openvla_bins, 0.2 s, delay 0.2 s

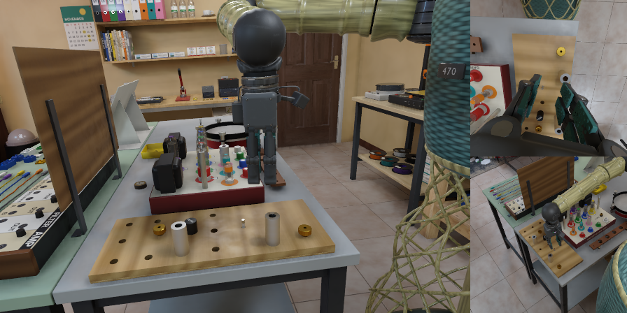R 52 24 548, 6 94 35, -13 35 -93, 39. Base. Camera 361, -6 -94 -33

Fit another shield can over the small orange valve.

131 144 128 128 128 128 88 128 128 128
